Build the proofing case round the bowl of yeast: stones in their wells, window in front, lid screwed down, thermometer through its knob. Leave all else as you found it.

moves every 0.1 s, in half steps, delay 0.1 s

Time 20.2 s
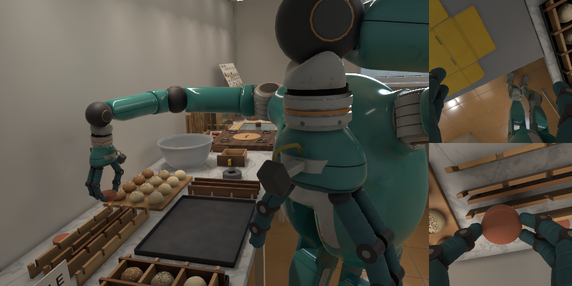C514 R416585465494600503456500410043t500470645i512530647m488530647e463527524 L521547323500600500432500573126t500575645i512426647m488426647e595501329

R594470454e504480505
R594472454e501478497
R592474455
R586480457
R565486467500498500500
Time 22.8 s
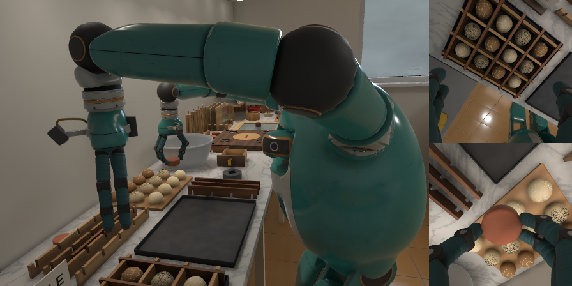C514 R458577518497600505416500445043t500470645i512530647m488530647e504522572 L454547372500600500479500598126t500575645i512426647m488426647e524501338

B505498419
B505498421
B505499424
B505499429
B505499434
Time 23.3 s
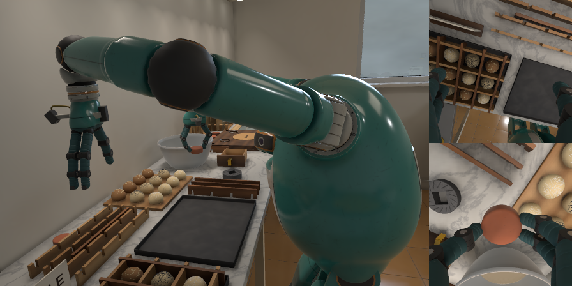C514 R478577550498600506404500472043t500470645i512530647m488530647e538522588 L431547413500600500509500600126t500575645i512426647m488426647e488501359

B504498440
B503499447
B503499455
B503499463
B502499471
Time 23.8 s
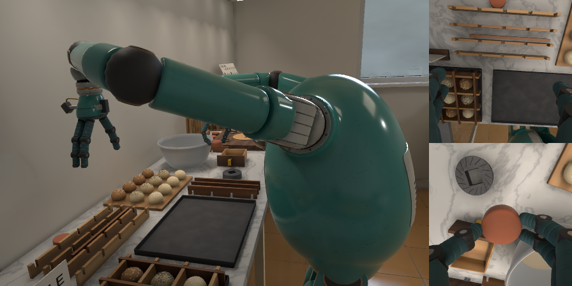C514 R496577569499600506400500492043t500470645i512530647m488530647e564522594 L423547443500600500529500596126t500575645i512426647m488426647e466501381

B501500481
B501500490
hold
hold
hold
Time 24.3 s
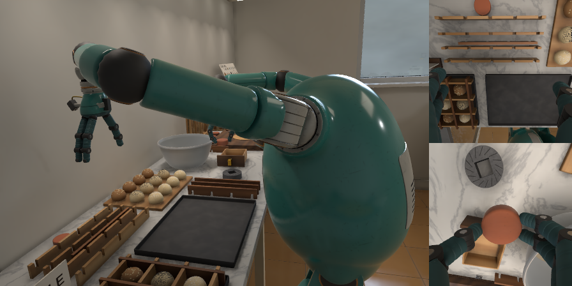C514 R501577573500600506400500497043t500470645i512530647m488530647e572522594 L421547451500600500533500594126t500575645i512426647m488426647e460501388

hold
L496506500500488500500t500496500i500504500m500504500
L490512497500476500500t500488500i500512500m500512500
L483520496500460500500t500488500i500512500m500512500
L479524495500448500500t500490500i500511500m500511500
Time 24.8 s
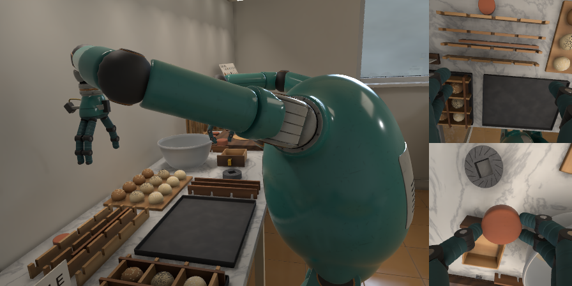C514 R501577573500600506400500497043t500470645i512530647m488530647e572522594 L420549451500600500522500598116t500567646i512434647m488434647e460501388

L474530495500440500500t500493500i500511500m500511500
L473532495500434500500t500494500i500511500m500511500
L473534495501430502500t500495500i500511500m500511500
L473534495499430503500t500494500i500504500m500504500
L472534493498430501500t500493500i500504500m500504500e495504510
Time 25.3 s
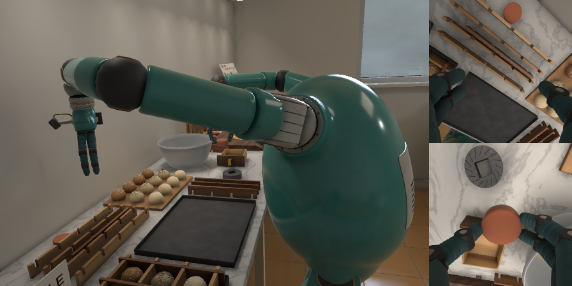C514 R501577573500600506400500497043t500470645i512530647m488530647e572522594 L413557449500600500463500593089t500556646i512450647m488450647e459504390

L472534493500428500500t500496500i500500499m500500499
L472532493501428502500t500495501i500508500m500508500
L472532493501428502500t500500499i500501500m500501500
L472534493500428500500t500498499i500503500m500503500
L472534493500430500500t500486499i500509500m500509500
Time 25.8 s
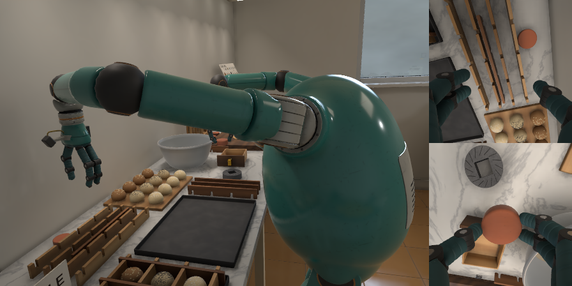C514 R501577573500600506400500497043t500470645i512530647m488530647e572522595 L405566448500600500413500550079t500550646i512455647m488455647e457506393

L473534495501430502500t500498500i500498500m500498500
L473534495499428503500
L470534494498428501500i500494500m500494500
L472534493500428500500e493510522
L472534493501428502500
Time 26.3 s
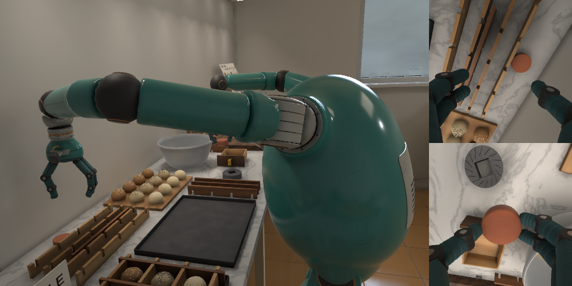C514 R501577573500600506400500497043t500470645i512530647m488530647e572522595 L398576446501600500401501485077t500548646i512453647m488453647e454511397

L473532495501430502500
L472536493500430500500
L472534493500428500500
L472534493499428503500
L474536495499430503500
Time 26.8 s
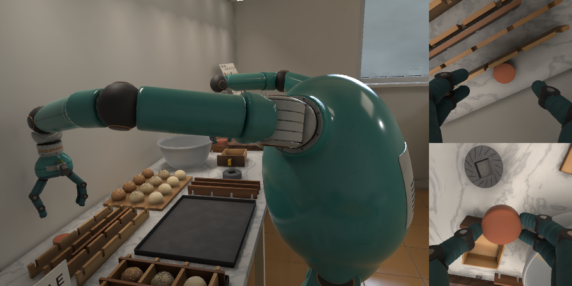C514 R501577573500600506400500497043t500470645i512530647m488530647e572522594 L390585445501600500432501427078t500548646i512453647m488453647e452515403

L477532496500436500500
L479530495500444500500
L486524497501456502500
L493518498501470502500
L497508499500486500500
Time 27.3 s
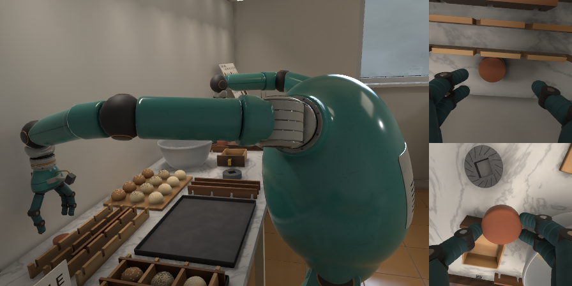C514 R501577573500600506400500497043t500470645i512530647m488530647e572522594 L385593443500600500477500403078t500548646i512453647m488453647e450522409

hold
hold
hold
L502512510t500498500i500501500m500501500
L503526518t500494500i500504500m500504500
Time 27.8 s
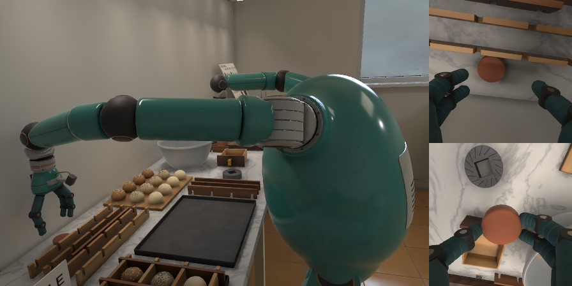C514 R501577573500600506400500497043t500470645i512530647m488530647e572522594 L385594444500600500480500402078t500548646i512453647m488453647e450522410

L505538519t500495500i500505500m500505500
L503540514i500505500m500505500
L501540508i500502500m500502500
L501538502t500492499i500506499m500506499
L501534502t500498500i500502500m500502500
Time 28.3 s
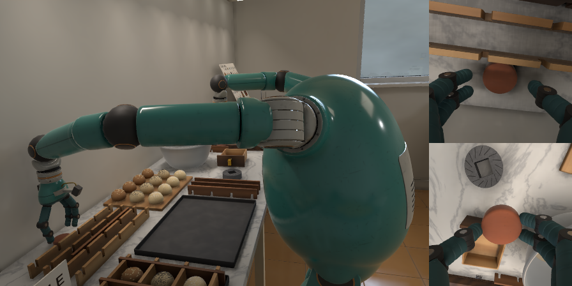C514 R501577573500600506400500497043t500470645i512530647m488530647e572522594 L385604447500600500480500402068t500543646i512458647m488458647e450528413

L500528500t500492499i500507499m500507499
L500516500t500502500i500499500m500499500
hold
L500500500
Lt500495500i500505500m500505500
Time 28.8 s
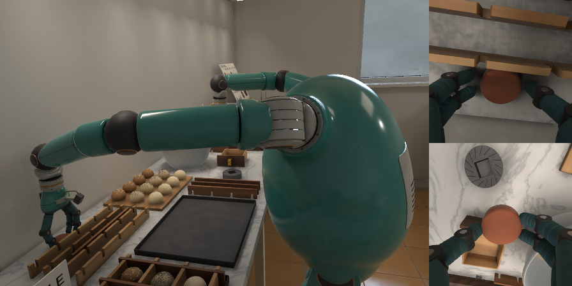C514 R501577573500600506400500497043t500470645i512530647m488530647e572522594 L385609448500600500480500402062t500540645i512461646m488461646e450531414

Lt500495500i500505500m500505500
Lt500495500
Lt500495500i500505500m500505500
Lt500495500i500505500m500505500
Lt500495500
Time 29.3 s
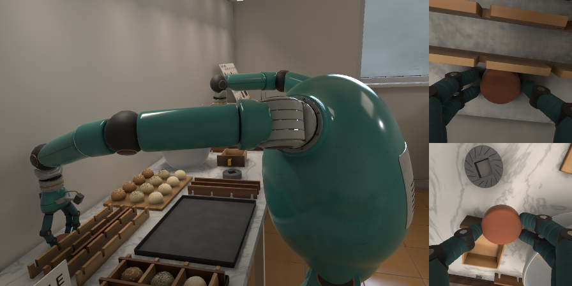C514 R501577573500600506400500497043t500470645i512530647m488530647e572522594 L385609447500600500480500402050t500534645i512466646m488466646e450531414

Lt500495500i500505500m500505500
Lt500501500m500499500
Lt500499500i500500501m500501500
Lt500493498i500504499m500505499
Lt500486496i500508498m500510498
Lt500483495i500511497m500512497
Lt500485496
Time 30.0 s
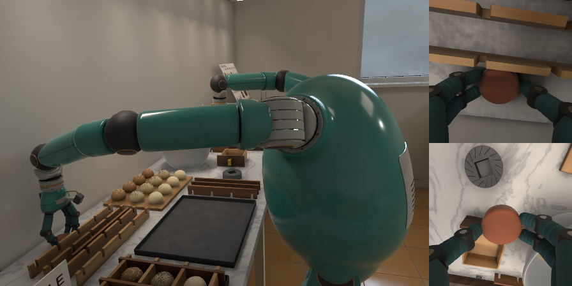C514 R501577573500600506400500497043t500470645i512530647m488530647e572522594 L385609447500600500480500402044t500531645i512470646m488469646e450531414

Lt500485496i500512497m500513497
Lm500512498
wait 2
L500480500
L504456500
L520432501
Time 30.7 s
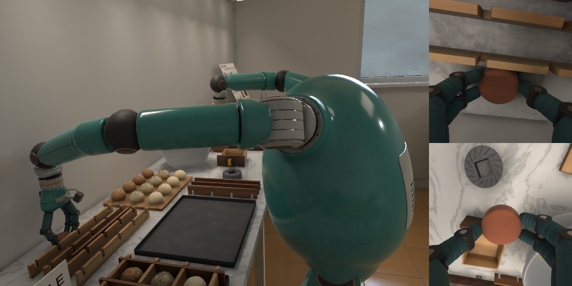C514 R501577573500600506400500497043t500470645i512530647m488530647e572522594 L385606448500600500480500402043t500530645i512471646m488469646e450530414

L540422500
L559420499e517422438
L573422500
L575426502
L571434501
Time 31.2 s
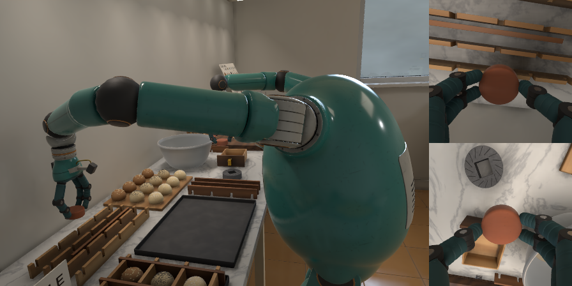C514 R501577573500600506400500497043t500470645i512530647m488530647e572522594 L399586448500600500480500402043t500530645i512471646m488469646e453513400

L556456500
L540478500
L522492500
hold
hold
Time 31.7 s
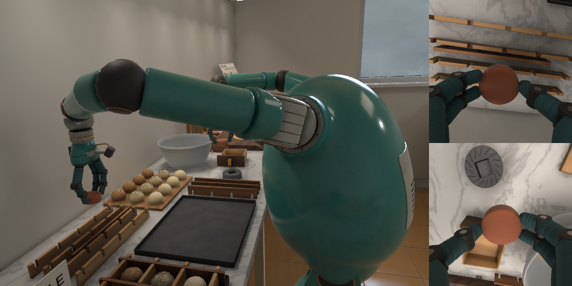C514 R501577573500600506400500497043t500470645i512530647m488530647e572522594 L410577448500600500480500402043t500530645i512471646m488469646e458505391

hold
hold
B499497501
B498493502
B496490503
B495486503
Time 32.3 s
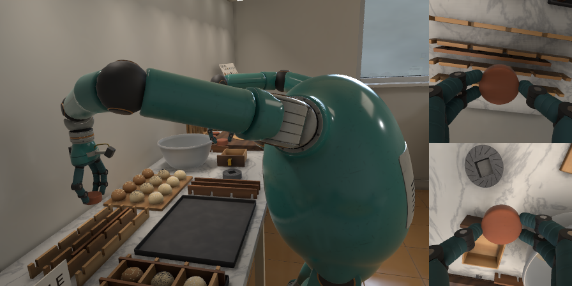C514 R502577573500600506400500497043t500470645i512530647m488530647e573522595 L411578448500600500480500402043t500530645i512471646m488469646e459505392

B494483504
B493480505
B492477506
B491475506
B490472507
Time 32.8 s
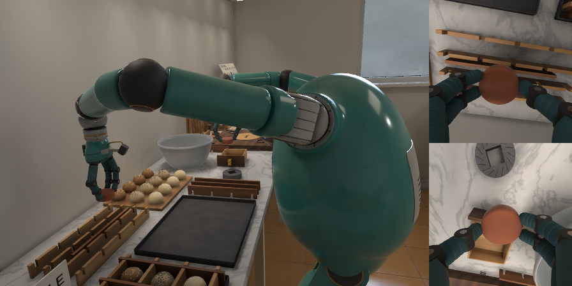C514 R508577578500600506400500495043t500470645i512530647m488530647e578522602 L419578452500600500482500402043t500530645i512471646m488469646e468505396

B489469508
B488467509
B488466509
B487464509
B487463509
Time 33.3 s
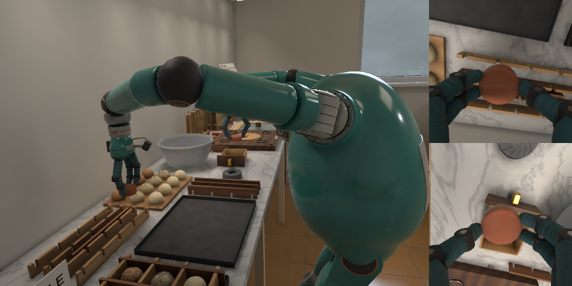C514 R518577588500600506400500492043t500470645i512530647m488530647e588522613 L434577459500600500485500401043t500530645i512471646m488469646e484505405

B486462510
B486461510
B486460510
B486460510
B487461510
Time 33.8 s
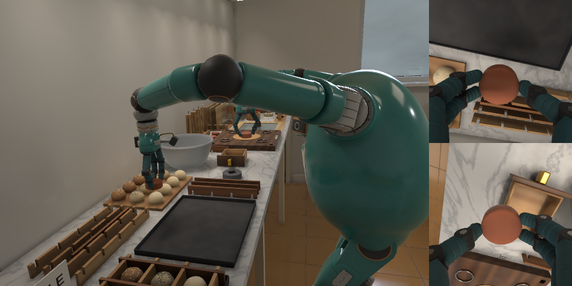C514 R531577600500600506401500489043t500470645i512530647m488530647e600522628 L451577468500600500488500401043t500530645i512471646m488469646e503505415

B487462510
B487463509
B487463509
B487464509
B488466509
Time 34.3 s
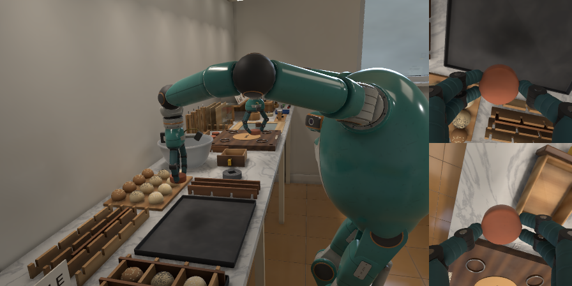C514 R543577612499600506401500485043t500470645i512530647m488530647e610522643 L468577477500600500492500400043t500530645i512471646m488469646e522505427

B489469508
B490471507
B490474507
B491476506
B492479505
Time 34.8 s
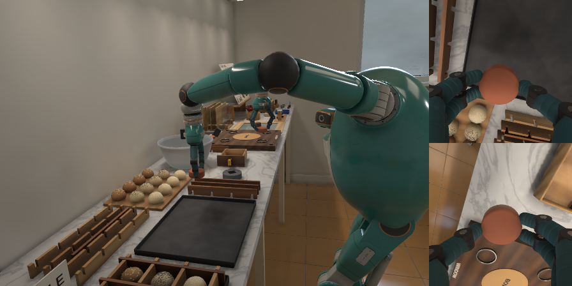C514 R552577623499600506402500482043t500470645i512530647m488530647e619522655 L481577486500600500495500400043t500530645i512471646m488469646e536505437

B494482505
B495485504
B496488503
B497491502
B498495501
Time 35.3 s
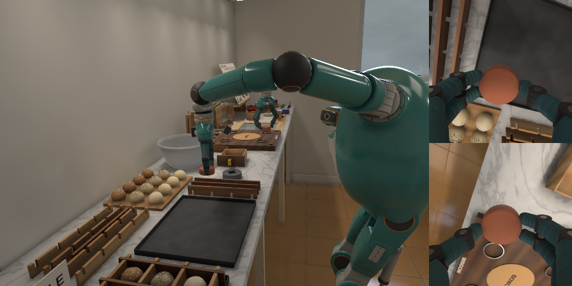C514 R557577629499600506402500481043t500470645i512530647m488530647e623522662 L488577490500600500497500400043t500530645i512471646m488469646e544505442

B500498501
B503497501
B509492502
B515486504
B520481506
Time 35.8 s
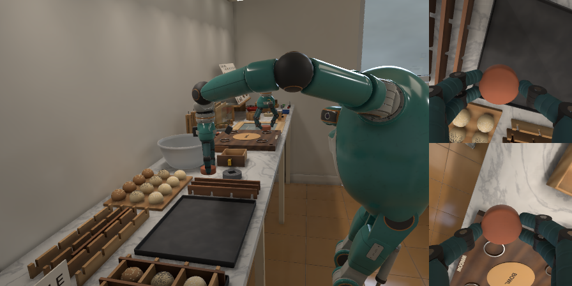C514 R557577630499600506402500480043t500470645i512530647m488530647e623522665 L489577492500600500497500400043t500530645i512471646m488469646e545505445

B525476507
B529473508
B532470510
B535467511
B538465511
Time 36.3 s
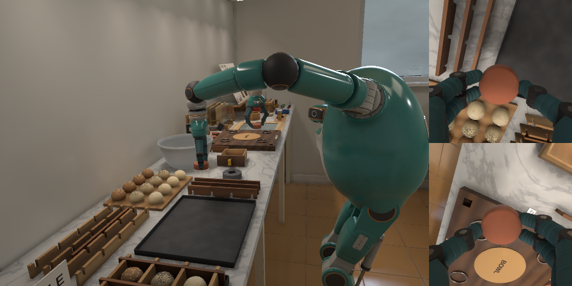C514 R546577645499600506403500477043t500470645i512530647m488530647e611522681 L482577505500600500500500400043t500530645i512471646m488469646e539505459

B539464511
B540463511
B539464511
B538465511
B536467510
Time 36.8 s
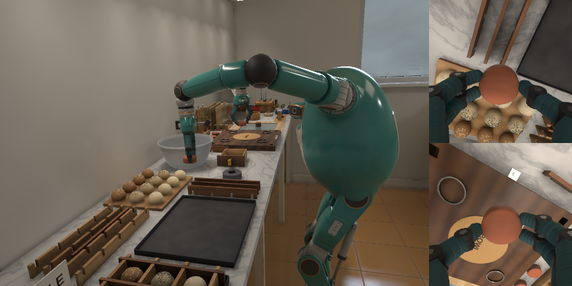C514 R528577667499600506404500473043t500470645i512530647m488530647e592522706 L470577524500600500504500400043t500530645i512471646m488469646e530505481

B533469510
B530472509
B526476508
B521480506
B516485504
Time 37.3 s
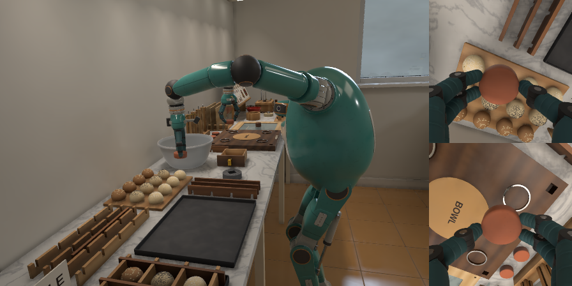C514 R513577685498600506405500470043t500470645i512530647m488530647e576522725 L460577540500600500508500400043t500530645i512471646m488469646e522505498

B511490503
B505495502
hold
hold
hold
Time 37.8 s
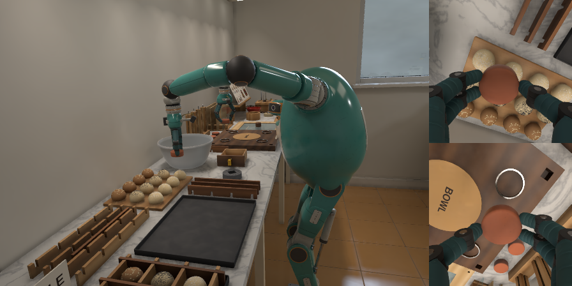C514 R509577690498600506405500469043t500470645i512530647m488530647e571522731 L457577544500600500509500400043t500530645i512471646m488469646e519505503

hold
hold
Lt500486497m500513497
hold
hold
hold
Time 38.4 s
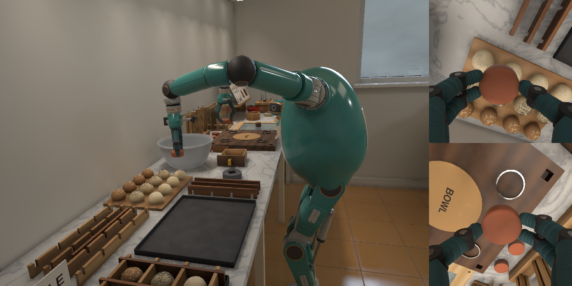C514 R509577689498600506405500469043t500470645i512530647m488530647e571522731 L458577544500600500509500400043t500530645i512471646m488469646e519505503

R498518490
R495536476
R491558465
R489566459
R492562467
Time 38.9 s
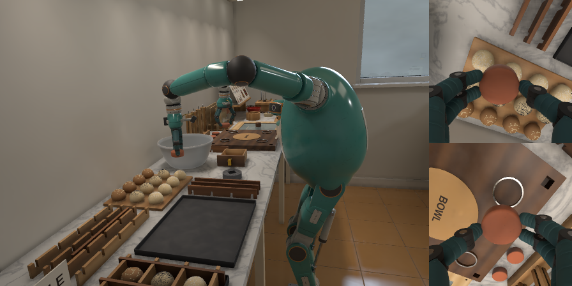C514 R508584685498600506405500469043t500470645i512530647m488530647e568526729 L458577544500600500509500400043t500530645i512471646m488469646e519505503

R495546481501500502500
R499524492
hold
hold
hold
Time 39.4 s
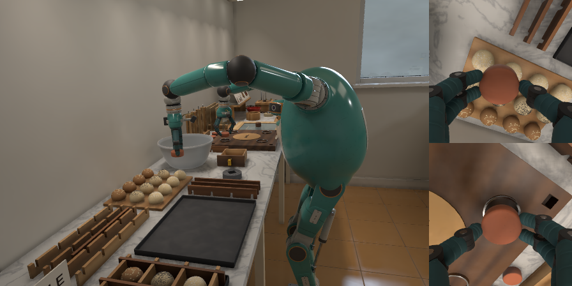C514 R507595680498600506405500469043t500470645i512530647m488530647e564532727 L458577544500600500509500400043t500530645i512471646m488469646e519505503

R498512501
R498524501
R498528501
R501522502
R500518500
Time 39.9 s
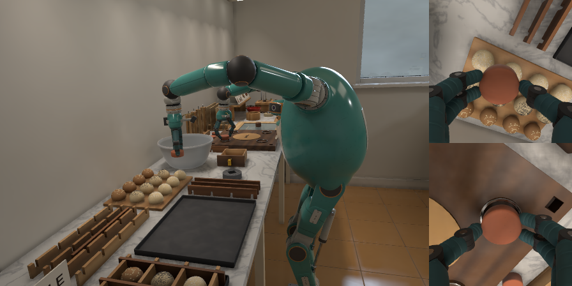C514 R507599680498600506405500469043t500470645i512530647m488530647e564534726 L458577544500600500509500400043t500530645i512471646m488469646e519505503

R500514500
R500508500
hold
hold
Rt500508499i500493499m500493499
Rt500500499i500499500m500499500
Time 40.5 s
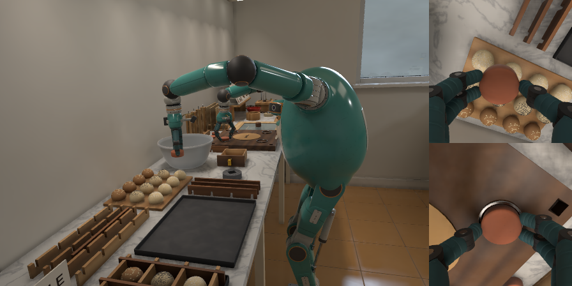C514 R507602680498600506405499469043t500470645i512530646m488530647e564535726 L458577544500600500509500400043t500530645i512471646m488469646e519505503

Rt500499500i500502500m500502500
Rt500498500i500503500m500503500
Rt500497500i500505500m500504500
Rt500494500i500508500m500507500
Rt500494500i500506500
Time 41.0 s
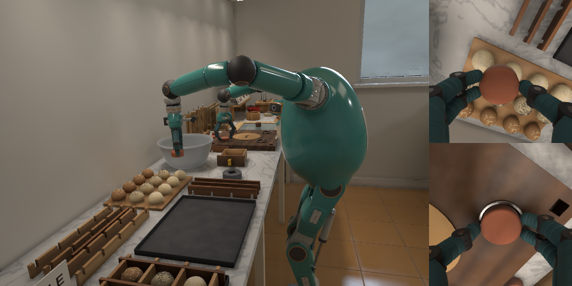C514 R507602680498600506405500469050t500466645i512533646m488533647e564535726 L458577544500600500509500400043t500530645i512471646m488469646e519505503

Rt500496500m500504500
Ri500501500
hold
R500488500
R500468500500498500500
R503454518498494501500t500492500i500508500m500508500
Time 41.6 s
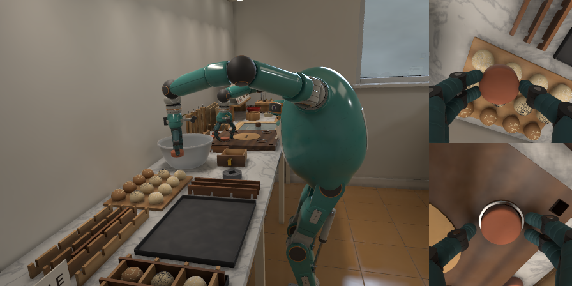C514 R507601680498600506405500469060t500461645i512538646m488538647e564535726 L458577544500600500509500400043t500530645i512471646m488469646e519505503

R508454550497490499500t500491500i500509500m500509500e534466523
R513464581497486499500
R516480599497484499500
R515496608497484499500
R508498612497484499500
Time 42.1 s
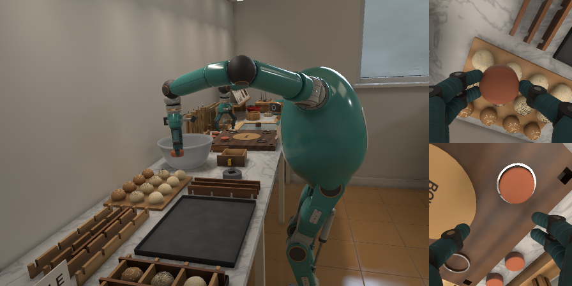C514 R509591695498600504409499459076t500453645i512546646m488546647e574528733 L458577544500600500509500400043t500530645i512471646m488469646e519505503

R497498610497482499500
R485498608499482498500
R471500605499484498500
R459500601497484499500e472504489
R450502596497484499500
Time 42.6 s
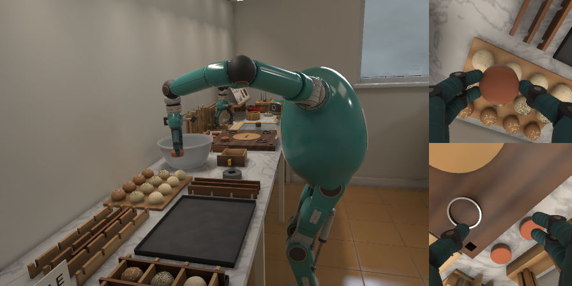C514 R506591725499600501416500446077t500452645i512546646m488546647e581528736 L458577544500600500509500400043t500530645i512471646m488469646e519505503

R446502591500484500500
R455506574500486500500
R468512552500488500500
R482512530
R492506514503496501500
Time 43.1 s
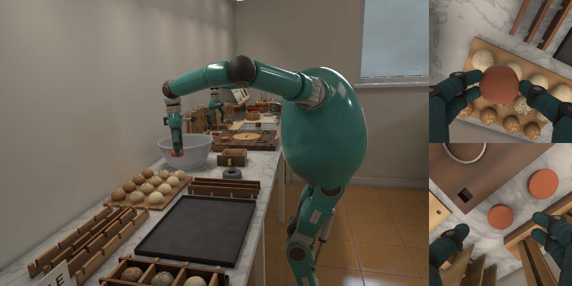C514 R494592746500600499424499435077t500452645i512546646m488546647e567531729 L458577544500600500509500400043t500530645i512471646m488469646e519505503

hold
R500500500
hold
R497506499501498502500t500502500i500498500m500499500
R498514501503494503500t500508500i500494500m500495500
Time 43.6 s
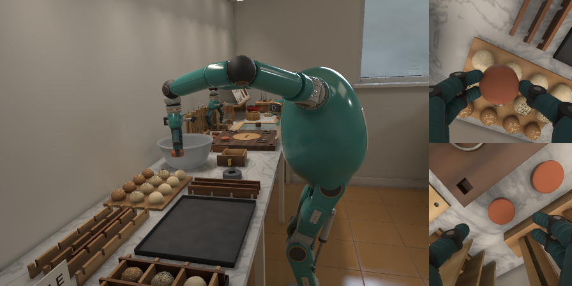C514 R493593748499600500425499434077t500452645i512546646m488546647e566532728 L458577544500600500509500400043t500530645i512471646m488469646e519505503

R499528503506488504500t500505500i500495500
R499542503507486506500t500504500i500495500m500495500
R499548503504490505500t500503500
R498544501t500509500i500493500m500494500
R498540501t500503500i500497500m500498500
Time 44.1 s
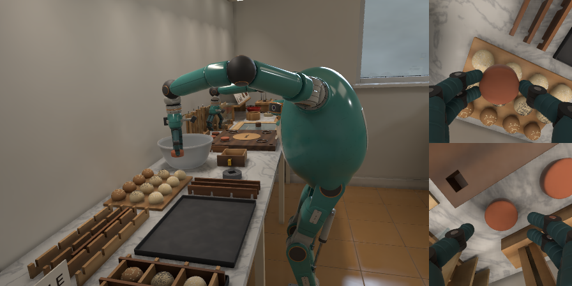C514 R492603748495600504431499427064t500459645i512540646m488541647e568536729 L458577544500600500509500400043t500530645i512471646m488469646e519505503

R500536500t500498500i500501500m500500499
R500524500m500502500
R500510500m500501500
Ri500501500
hold
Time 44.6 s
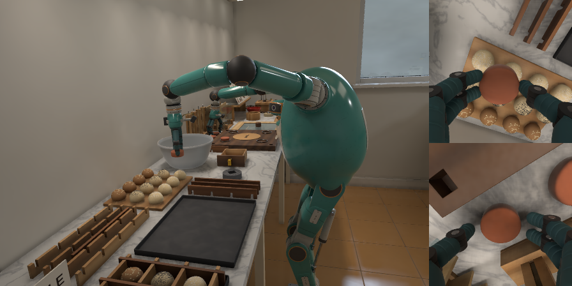C514 R492609748495600503431499427064t500459645i512540646m488540647e568540729 L458577544500600500509500400043t500530645i512471646m488469646e519505503

Rt500505500i500495500m500495500
hold
Rt500505500i500495500m500495500
Rt500505500i500495500m500495500
Rt500505500i500495500m500495500
Rt500505500i500495500m500495500
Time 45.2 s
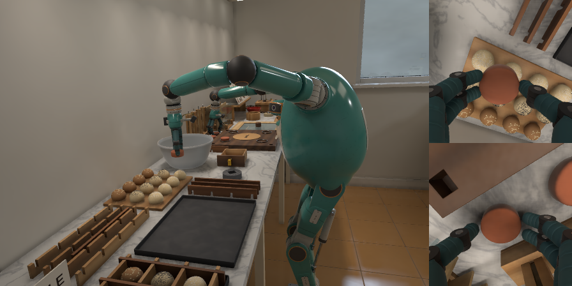C514 R492609748495600503431499427051t500465645i512534646m488534647e568540729 L458577544500600500509500400043t500530645i512471646m488469646e519505503

Rt500505500i500495500m500495500
Rt500501500i500500501m500495500
Rt500501500i500499500m500499500
Rt500507498i500495499m500496499
Rt500513497i500490498m500492498
Rt500517495i500487497m500488497
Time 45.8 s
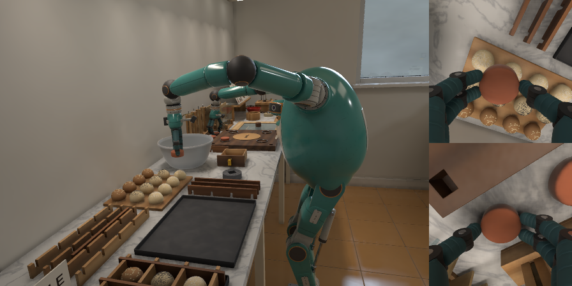C514 R492609748495600503431499427045t500469645i512531647m488530647e568540729 L458577544500600500509500400043t500530645i512471646m488469646e519505503

Rt500516496
Rt500516496i500487497m500488497
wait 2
R500478500 L512488508500510500500
R500454500 L526478522500524500500
R500424500500504500500e505456507 L550476543500542500500
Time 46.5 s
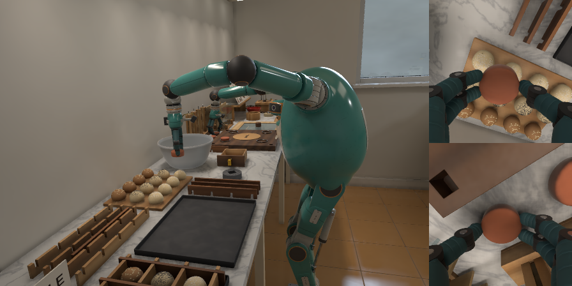C514 R492608748495600503431499427043t500470645i512531647m488529646e568539729 L458577544500600500506500400043t500530645i512471646m488469646e519505503

R505408496500510500500e509448507 L573482562500556500500
R525410482500518500500e536450521 L591488577502566499500
R551430466500524500500 L597492583502572499500
R575474455500528500500 L603500585499572498500
R585504447500530500500 L600498589499572498500
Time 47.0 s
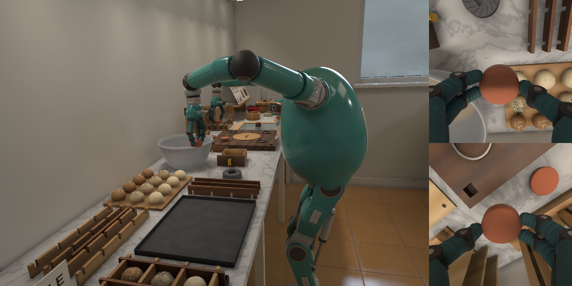C514 R498587744495600504423499436043t500470645i512531647m488529646e576527734 L478573561500600500455500411043t500530645i512471646m488469646e522501502

R586526444499528498500 L598502591501572497500e479486540
R579534449499526498500 L595506593502570499500e473486553
R561534462498520501500 L592510596502568499500e467490570
R538528475498514501500 L588512597502568499500
R517516487 L585514601501566497500
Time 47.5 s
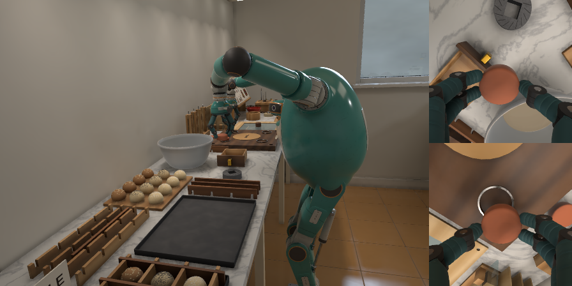C514 R519592732496600506410499457043t500470645i512531647m488529646e595524741 L504574586499600500409499458043t500530645i512471646m488469646e515498514

L582520604499564498500
L578520605500564500500
L576520606502562499500e483508626
L572524607502560499500e494512631
L571526608502560499500e502520632
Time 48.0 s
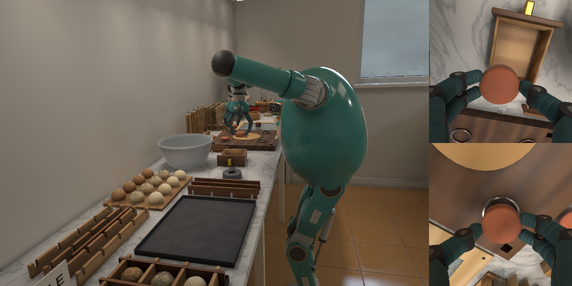C514 R521594730496600505409499459043t500470645i512531647m488529646e596524741 L526579614500600499402500517043t500530645i512471646m488469646e507500545

L569530609502560499500e512530630
L567528611502558499500e524532626
L567528611502558499500e536534623
L566532608502558499500
L561530601502554499500
